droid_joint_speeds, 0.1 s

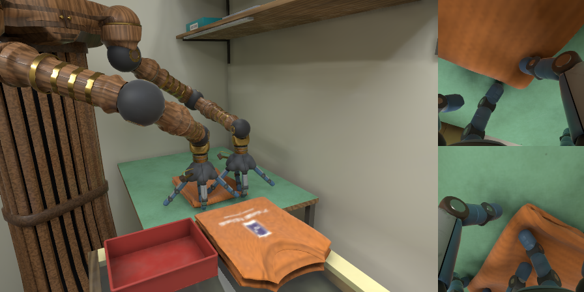R joints -15 75 -113 89 74 -67 -21, 399 276 846, 0 0 -100, -65 76 0, 40, tips 0 -30 179, 145 0 158, 0 30 178, -144 0 160. L joints 88 63 -113 113 56 -82 -17, 491 448 844, 0 1 -100, -65 76 1, 40, tips 0 29 179, 145 0 159, 0 -30 179, -146 0 158. Torso joints 451. Base. Camera 970 -569 1377, -48 83 -28, 87 49 -3

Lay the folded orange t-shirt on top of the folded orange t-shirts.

[0.01, 0.03, 0.03, 0.05, 0.02, -0.04, 0.02, 0.80, 0.000, 0.000, 0.000, 0.000, 0.000, 0.000, 0.000, 0.000, 0.000, 0.000, 0.000, 0.000, 0.00, 0.00, 0.00, 0.00, 0.00, 0.00, 0.00, 0.77, 0.000, 0.000, 0.000, 0.000, 0.000, 0.000, 0.000, 0.000, 0.000, 0.000, 0.000, 0.000, 0.000, 0.000, 0.000, 0.00]
